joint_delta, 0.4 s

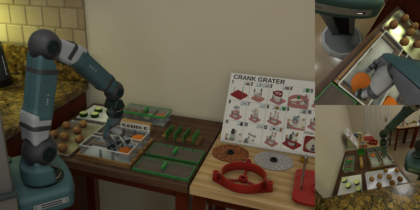R joints -21 4 131 45 -109, 386 88 46, 39 -46 -80, -52 61 -60, 38, tips 15 9 124, 15 81 125, 6 44 74. Torso joints 487. Base. Camera -136 -1217 797, 43 82 -38, 89 -46 -1

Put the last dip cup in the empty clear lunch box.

R490469485546510503t500500500i499507500m500500500 B500500500
